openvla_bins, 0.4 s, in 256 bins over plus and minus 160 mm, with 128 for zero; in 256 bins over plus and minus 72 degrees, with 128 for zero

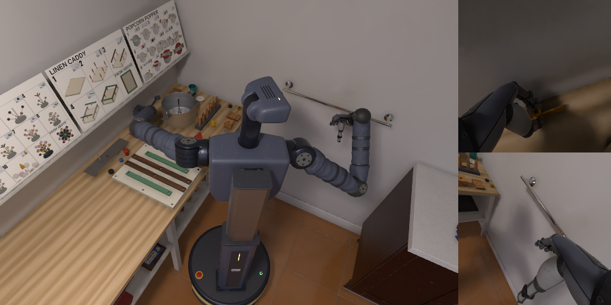R 542 -107 1439, -7 66 75, -5 -75 66, 96, tips 15 -12 123, 21 106 124, 4 106 125, -13 107 122, -28 104 102. L -535 -240 1784, -3 25 97, 89 46 -9, 14, tips 15 -27 124, 23 -56 125, 6 -57 125, -9 -40 59, -21 -40 53. Base. Camera 2090, 7 -66 -75

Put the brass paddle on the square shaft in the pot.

128 128 128 128 128 128 255 128 128 128 128 128 128 128 128 128 128 128 128 128 128 128 129 122 120 128 128 128 0 127 128 128 129 128 129 128 128 128 127 127 126 128 127 127 128 128 128
